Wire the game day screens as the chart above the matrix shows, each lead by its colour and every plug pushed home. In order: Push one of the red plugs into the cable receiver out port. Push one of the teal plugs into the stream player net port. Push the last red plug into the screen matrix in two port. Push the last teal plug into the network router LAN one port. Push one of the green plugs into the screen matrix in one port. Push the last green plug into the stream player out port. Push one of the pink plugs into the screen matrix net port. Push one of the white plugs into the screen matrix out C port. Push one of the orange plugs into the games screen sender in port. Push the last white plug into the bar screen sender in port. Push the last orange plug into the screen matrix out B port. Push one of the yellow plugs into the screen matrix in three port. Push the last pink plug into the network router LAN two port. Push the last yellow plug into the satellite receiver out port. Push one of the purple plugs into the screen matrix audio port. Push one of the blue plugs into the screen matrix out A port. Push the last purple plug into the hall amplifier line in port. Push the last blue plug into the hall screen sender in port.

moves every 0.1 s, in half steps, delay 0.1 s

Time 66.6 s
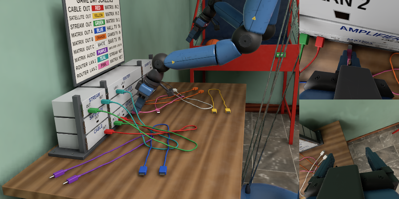C517 R552549678449582527547500588094e627533605 L475602543450585517531500595014e575530505

L488498505
L490500503500500500500
L490500503
L488500503
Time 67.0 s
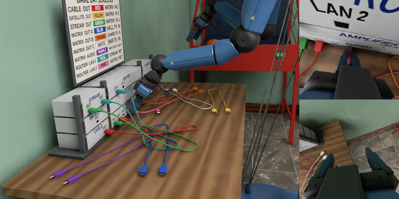C517 R552549678449582527547500588094e627533605 L473602544449584518531499595014e573529505

L486500505
L484500505
L484500505
L479500506
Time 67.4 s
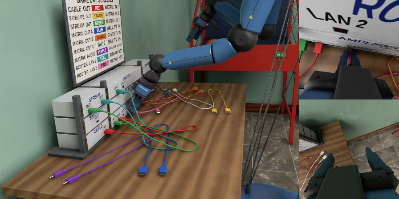C517 R552549678449582527547500588094e627533605 L472602544450585518531499595014e571529506

L477500508
L473500508
L471500510
L473500508
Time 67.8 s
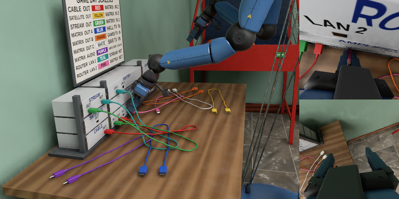C517 R553549678449582527547500588094e627533605 L470602545451585517531499595014e569528507

L479500506
L490500503
L500500500
L502500500
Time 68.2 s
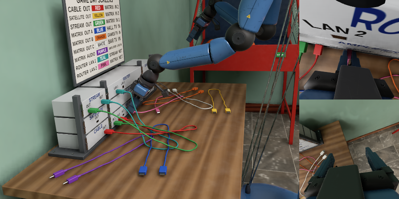C517 R552549678449582527547500588094e627533605 L470602545450585517531499595014e571529506

hold
hold
hold
hold
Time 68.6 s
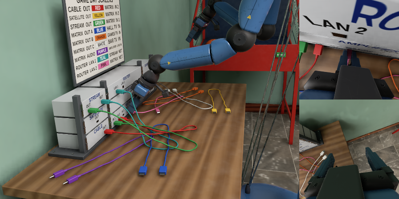C517 R552549678449582527547500588094e627533605 L470602545449584518531499595014e571529506

L504498500
L506498499
L508498499
hold
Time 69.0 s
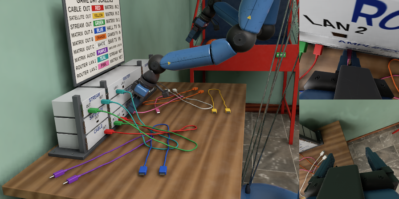C517 R551549678449582527547500588094e627533605 L470602545449584518531499595014e572529506

hold
L508498499500500500513
hold
hold
hold
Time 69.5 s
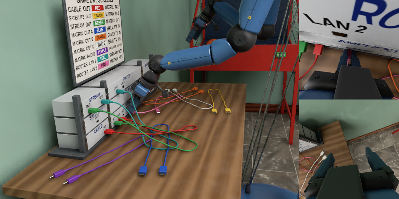C517 R551549678449582527547500588094e627533605 L470602545449584517531499595016e572529506

L504498498
hold
R491510489500502500460 L504496498
R476528470500504500460 L514488495
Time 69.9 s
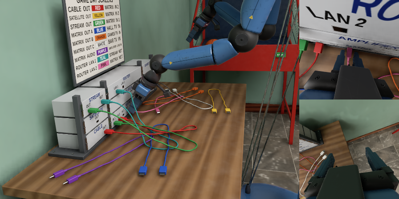C517 R552549678449582527547500588094e627533604 L472602544449584518531499595027e573529506

R464542451500510498460 L529480490
R457550438498520498500 L541470485
R456556432498528498500 L552456474
R454558432498532498460 L558444459500498500500
